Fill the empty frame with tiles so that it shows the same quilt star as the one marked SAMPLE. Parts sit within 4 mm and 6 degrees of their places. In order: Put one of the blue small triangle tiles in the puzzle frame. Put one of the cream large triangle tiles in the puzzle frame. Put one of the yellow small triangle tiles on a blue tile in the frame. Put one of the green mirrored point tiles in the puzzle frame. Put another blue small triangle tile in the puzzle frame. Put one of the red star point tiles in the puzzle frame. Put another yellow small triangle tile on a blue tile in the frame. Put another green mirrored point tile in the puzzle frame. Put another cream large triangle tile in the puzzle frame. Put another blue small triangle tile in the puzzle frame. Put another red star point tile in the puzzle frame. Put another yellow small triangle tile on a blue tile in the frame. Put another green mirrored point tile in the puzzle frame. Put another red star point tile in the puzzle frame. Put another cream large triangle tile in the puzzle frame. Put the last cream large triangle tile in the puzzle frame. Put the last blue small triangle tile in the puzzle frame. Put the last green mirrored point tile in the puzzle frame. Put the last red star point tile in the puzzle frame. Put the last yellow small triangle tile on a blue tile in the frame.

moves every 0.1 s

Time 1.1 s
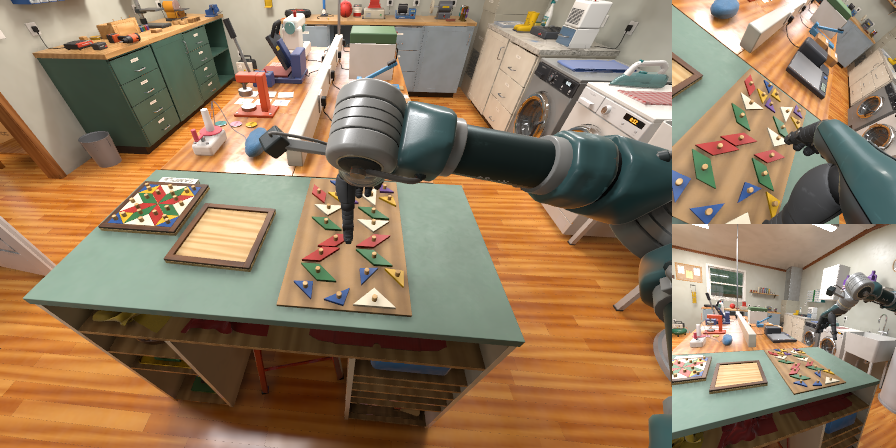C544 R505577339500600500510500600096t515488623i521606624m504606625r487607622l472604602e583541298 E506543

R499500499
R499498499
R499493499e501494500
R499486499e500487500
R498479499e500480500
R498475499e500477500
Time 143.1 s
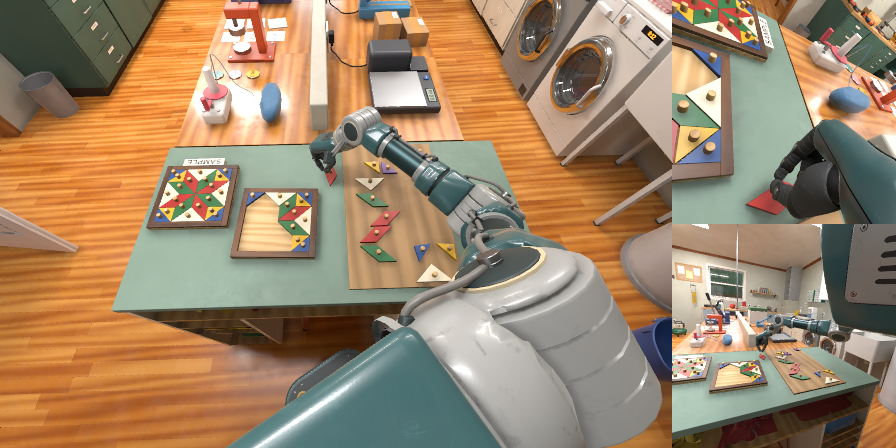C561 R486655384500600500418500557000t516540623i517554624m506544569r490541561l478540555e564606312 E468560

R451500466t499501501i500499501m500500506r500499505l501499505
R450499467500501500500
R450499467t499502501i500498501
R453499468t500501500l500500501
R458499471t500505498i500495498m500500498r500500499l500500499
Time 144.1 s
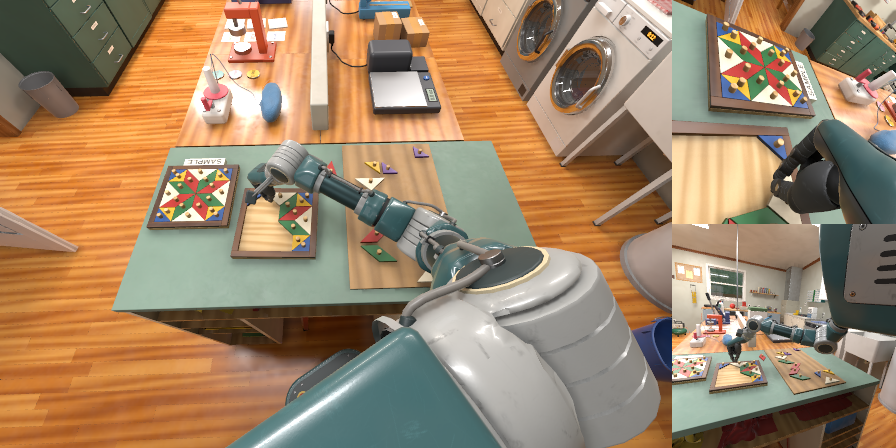C561 R450656359500600500419500559000t515541624i517552626m506544570r490540562l479539556e543617308 E468560

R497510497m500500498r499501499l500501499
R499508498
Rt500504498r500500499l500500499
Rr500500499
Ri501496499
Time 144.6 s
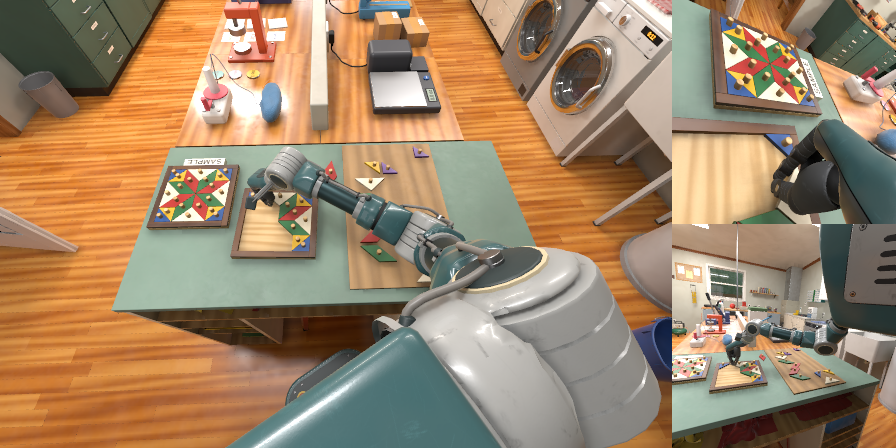C561 R449660359500600500419500559000t515541624i517552626m506544568r490541560l478540555e542618307 E468560

hold
R500498499t500504499
R502496500t500499500i499500500m500500502r500500501l501500501
R504493502t500492500i498510501m500500504r500499503l500500502
R508494506t500487500i498516501m500500506r500498503
R513497509i499512499r500499503l500500502
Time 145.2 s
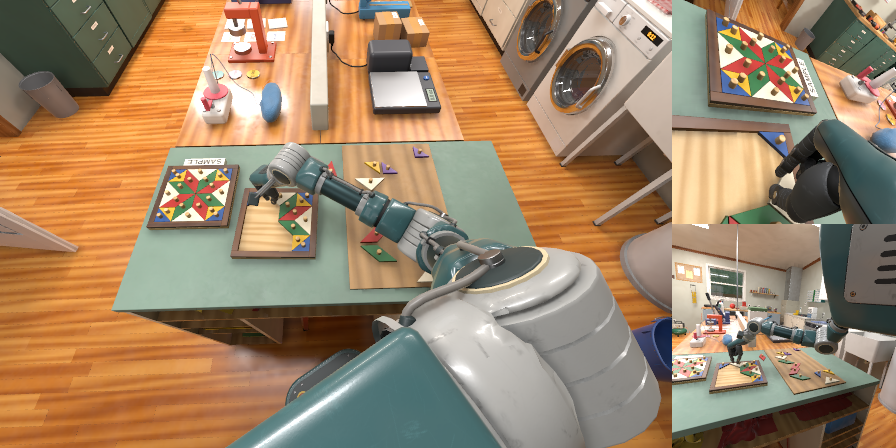C561 R451658361500600500419500559006t515532624i515562628m506544573r490539563l478540557e543617307 E468560

R521499515500499500500r500500502l500500502
R527500520
R533499526500499500500r500501502
R537499528500499500500l501500501
R540499530
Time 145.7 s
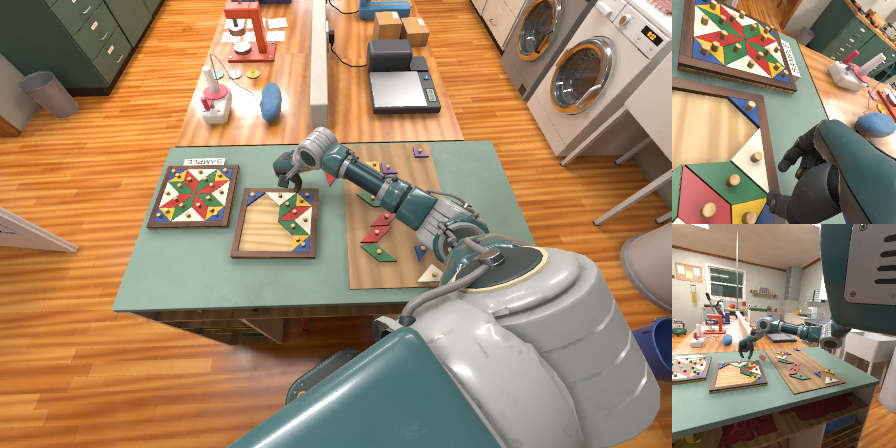C561 R466658373500600500418500557012t515528624i515566625m506544574r490540566l479540559e552613310 E468560

R539499529500499500500l501499501
R539499530
R538499530500499500500t500501500
R536500527
R531499523
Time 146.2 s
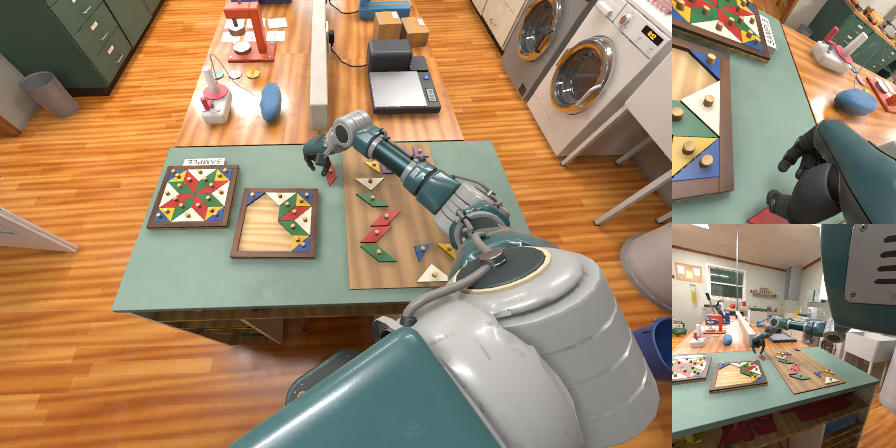C561 R485658388500600499417500556012t515528624i515566625m506544574r490540566l479539560e559606314 E468560

R525499518501499500500
R518500513
R512501508
R507502504
hold
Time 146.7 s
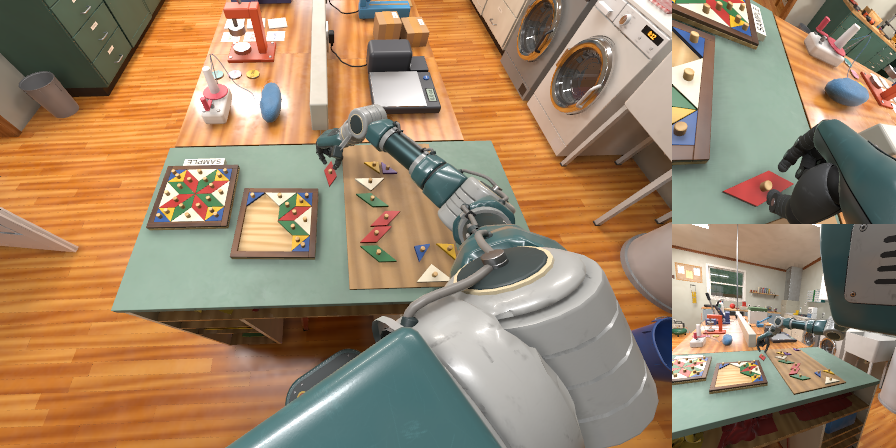C561 R492659394500600500417500555011t515528624i515566625m506544574r490540566l479539560e561604315 E468560

hold
hold
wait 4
R499505497
R500510497
R500514497
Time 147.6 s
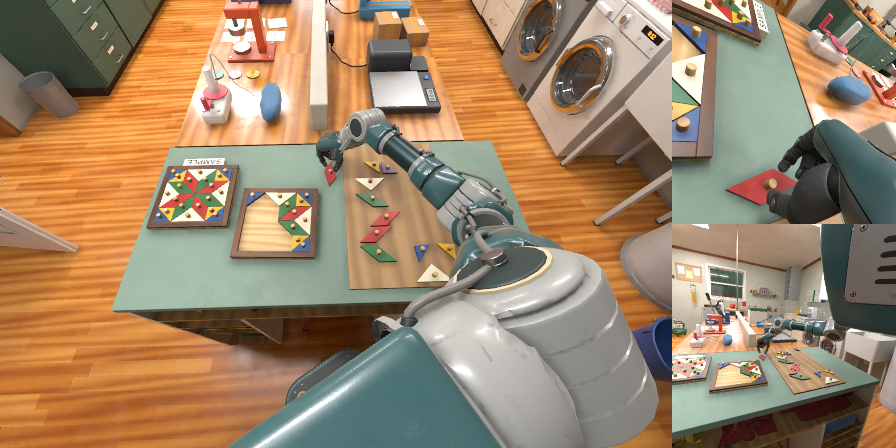C561 R492662394500600500417500555011t515528624i515566625m506544574r490540566l479539560e560605315 E468560

R500513499t500502500i500498500
R499511498t500504500i500496500
R500507499
Rt500503500i500496500
Rt500503500i500496500
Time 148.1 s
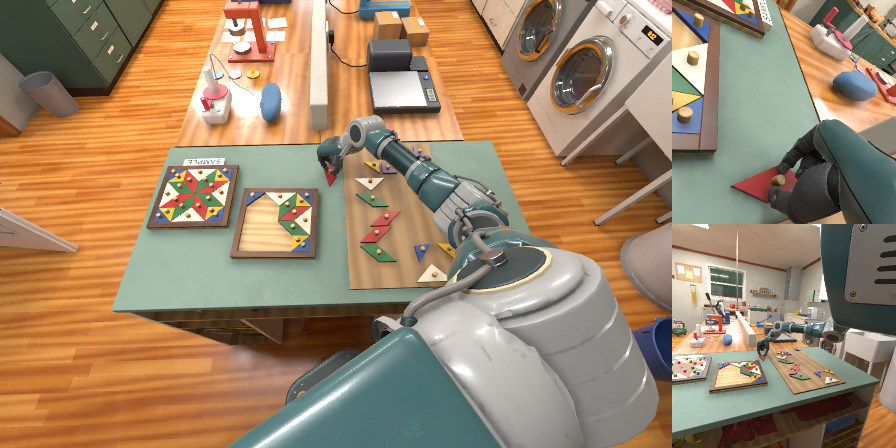C561 R492666394500600500417500555005t515533624i516562626m506544574r490540566l479539560e559606314 E468560

Rt500503500i500496500
Rt500503500i501495500
Rt500503500i501495500
Rt500501500i500497499
R499498498t500503499i500496498m500500497r500500497l500500498
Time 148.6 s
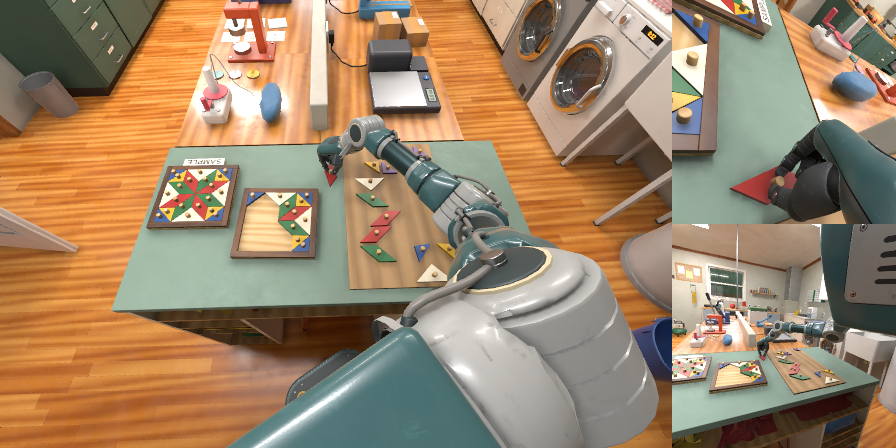C561 R492666394500600500417500555002t515534625i516558626m506544574r490540566l479539560e559606314 E468560

R499493498t501506498i501495498
R499486498i501495499m500500497r500500497l500500497
R498478498m500500497r500500497
R496475496500499500500
R491478492500497500500t500505499i501494498m500500498r500501498l500501498
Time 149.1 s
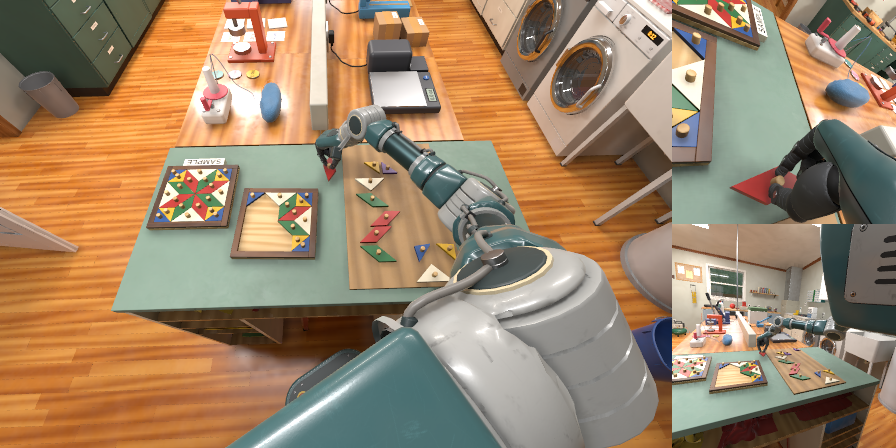C561 R491657393500600500416500555001t515535624i516558626m507544570r490540562l479539556e561604315 E468560

R486485487499495500500
R478492482499493500500
R472496477500491500500
R466499472500489500500
R462499469500487500500
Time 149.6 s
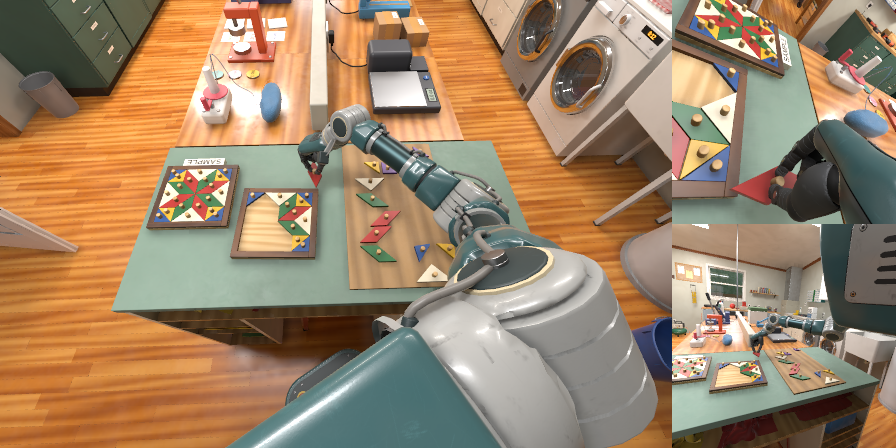C561 R478655383500600500409500542001t515535624i516557626m507544569r490541561l478540555e559605315 E468560

R460499468500487500500
R460499468500487500500
R460500467500487500500
R461500467499487500500
R464499470499488500500
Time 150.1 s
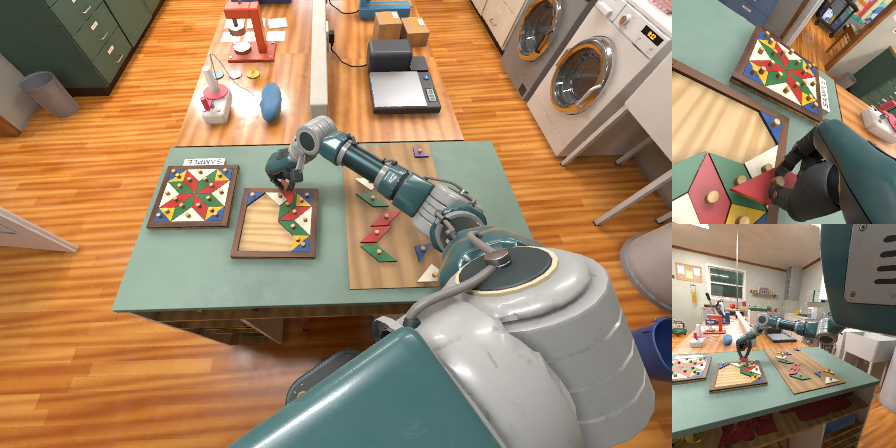C561 R459655367501600499402501520001t515535624i516557626m507544569r490541561l478540555e550609315 E468560

R468499474500490500500
R475500479500492501500
R481502483500494501500
R488506489500496500500
R493509493500497500500
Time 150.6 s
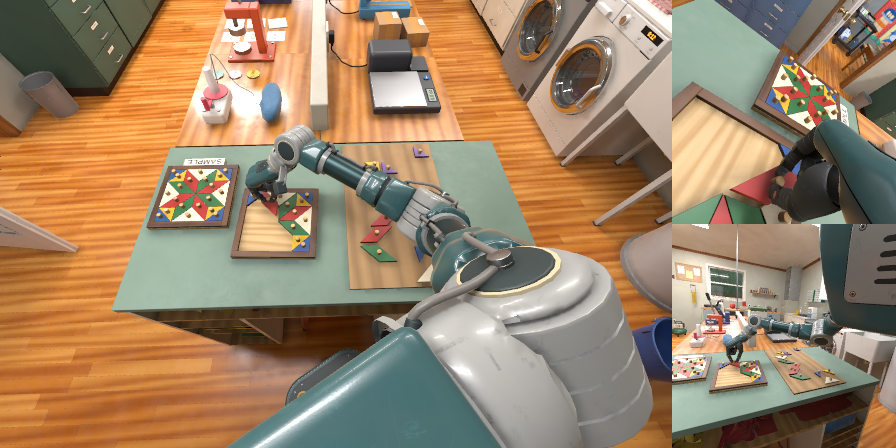C561 R449656359500600500400500509001t515535624i516557626m507544569r490541561l478540555e543610315 E468560

R497510497
R499509498
R500505498
hold
Rt502505499i500495499m500500499
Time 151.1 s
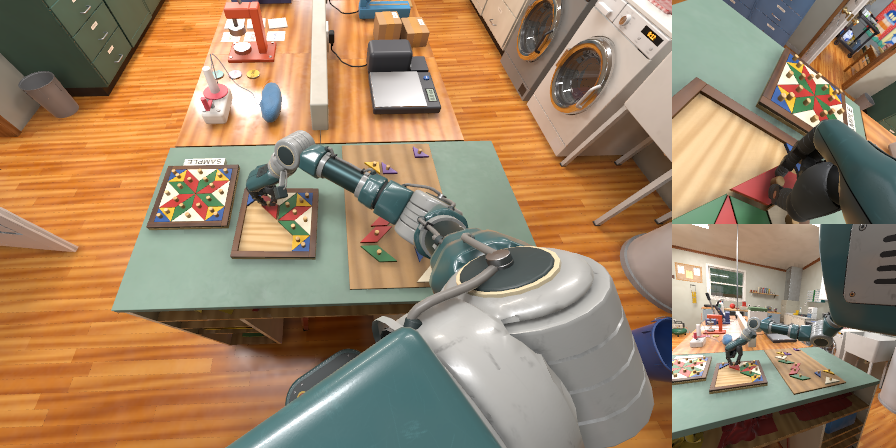C561 R449659358500600499400500508001t515535624i516557626m507544569r490541561l478540555e542611314 E468560

hold
R499500499
hold
hold
R500500499501495501500
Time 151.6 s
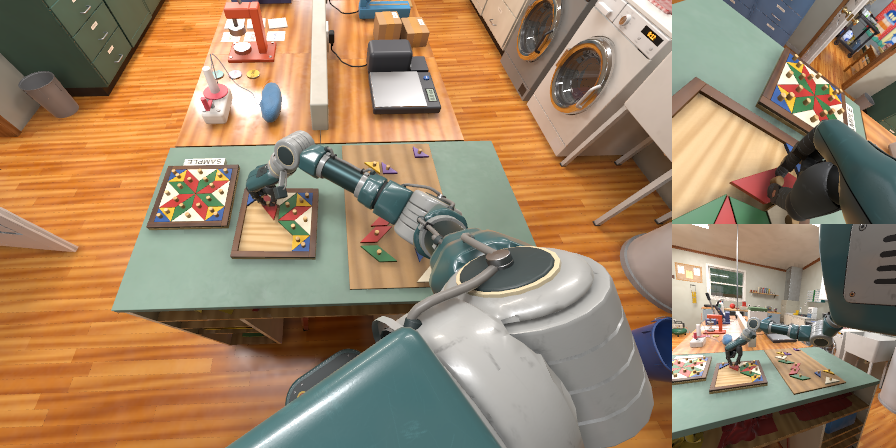C561 R449660359500600500400500508001t517535625i516558626m507544568r490541561l478540555e542611314 E468560

R500501499501491502500
R500503499501492502500
R499504498t499505498
R500504498
R501504499
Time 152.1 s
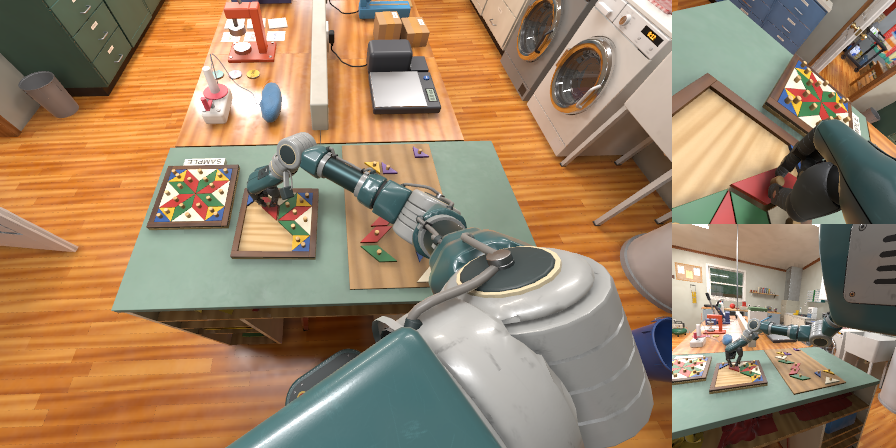C561 R449662359498600500400498499001t516535624i516558626m507544568r490541561l478540555e541611314 E468560

R502502501
R502501502
R502500502
R501500501
hold
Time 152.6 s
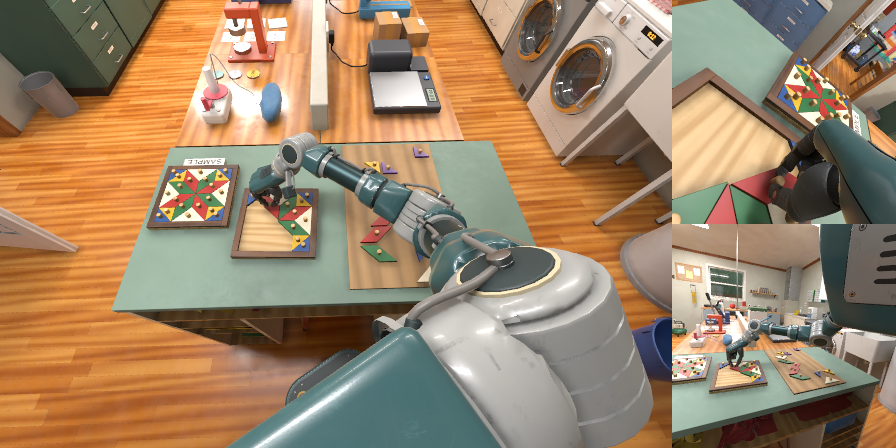C561 R450662360498600500400498499001t516535624i516558626m507544568r490541561l478540555e541611314 E468560

hold
hold
R500500499500502500500t500502500i500497499
R500501499500503500500t501500500i500499500
Rt500499500i500501500
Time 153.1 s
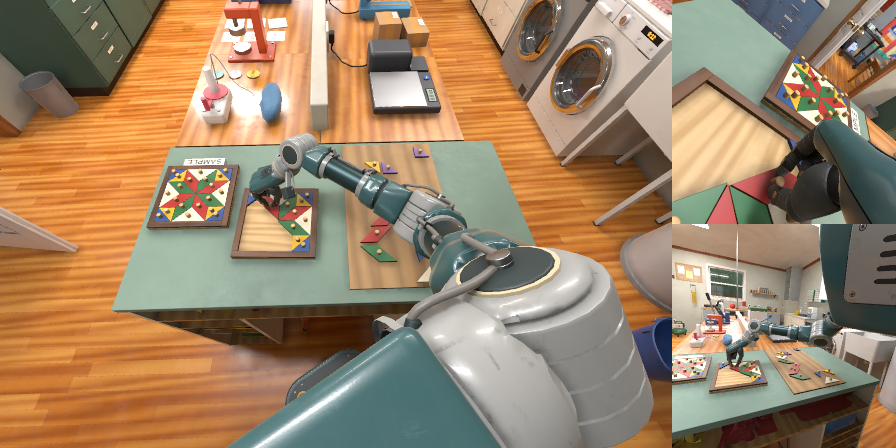C561 R450663360498600500400498501002t516534624i516558626m507544568r490541561l478540555e541611314 E468560

Rt500499500i500502500
R500499498t500498500i500503500
R500497498t500497500i500503500
R500491499t500494500i499507500m500500502r500500502l500500502
R500485499t499496500i499506499l500499502
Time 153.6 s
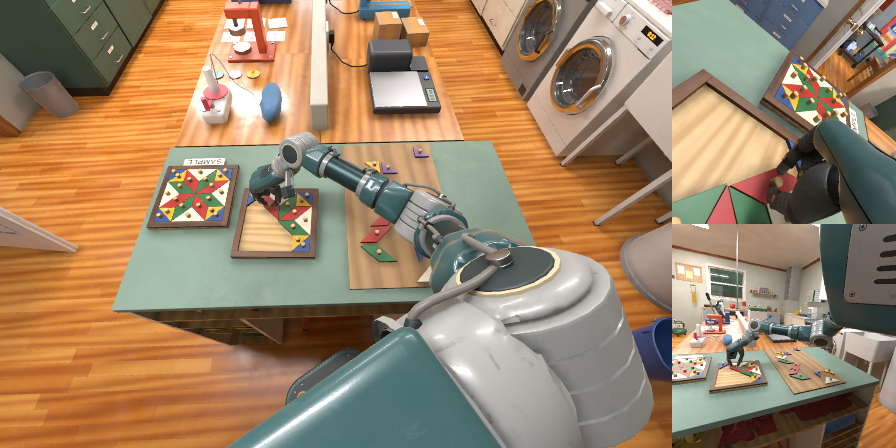C561 R450661360498600500400498502009t516529624i515563626m507544569r490541562l478540556e542611314 E468560

R501482498501501500500i499504499m500500502l501499503
R505484497m500500502r500500502l501499503
R512490495500502500500m500500502l500500502
R520495493499503500500m500500502r500500502
R531499490500504499500i500499500m499500502l500500501
